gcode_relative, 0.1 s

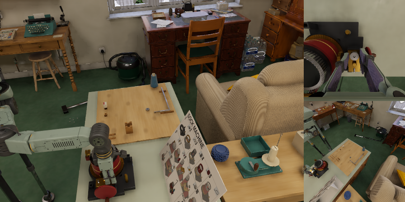R 725 -399 102, 1 0 -100, -1 -100 0, 30. Base. Camera 839 -1047 942, 10 80 -59, 98 -17 -5

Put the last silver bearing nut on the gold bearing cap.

G91 G1 X0.0 Y0.1 Z6.4 A0.0 B0.0 C0.0 S37.5
